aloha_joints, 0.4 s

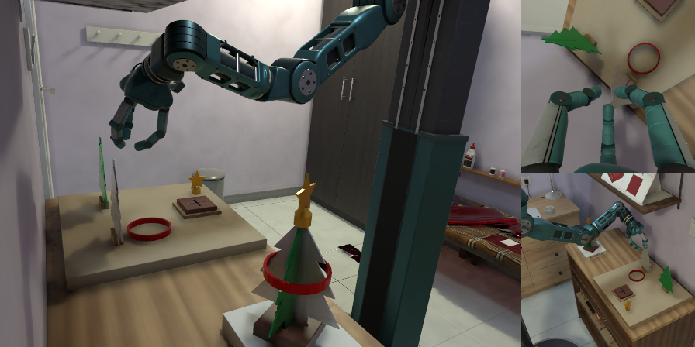R joints -25 50 59 -63 -94 -94, 669 107 234, 34 -26 -90, -29 89 -36, 25, tips 0 -21 153, 18 10 152, -18 10 152. Torso joints 729. Base. Camera 626 875 402, -28 -91 -29, -96 28 7
[-0.438, 0.864, 1.028, -1.093, -1.645, -1.638, 0.17, 0.000, -0.021, 0.153, 0.018, 0.010, 0.152, -0.018, 0.010, 0.152, 0.729, 0.000, 0.000, 0.000]

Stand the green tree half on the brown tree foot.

[-0.305, 0.876, 0.988, -1.083, -1.469, -1.961, 0.17, 0.000, -0.021, 0.153, 0.018, 0.011, 0.153, -0.018, 0.011, 0.153, 0.729, 0.000, 0.000, 0.000]
